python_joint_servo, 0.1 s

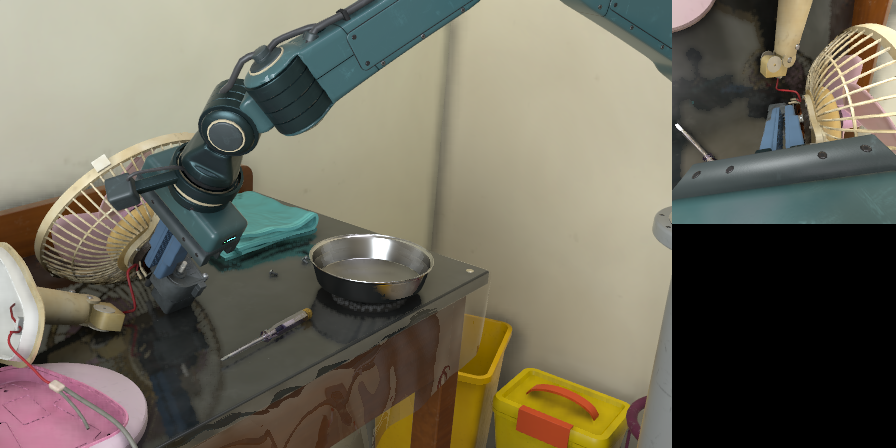R joints -17 58 70 37 30 -57, 648 36 73, 37 -43 -82, 64 -53 56, 6. Camera 537 856 426, -8 -93 -35, -100 7 4
arm.servo_j([-0.290, 1.019, 1.225, 0.646, 0.522, -0.996])
arm.gripper.move(0.006)

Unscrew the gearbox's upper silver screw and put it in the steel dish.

arm.servo_j([-0.287, 1.020, 1.216, 0.654, 0.528, -0.584])
arm.gripper.move(0.007)
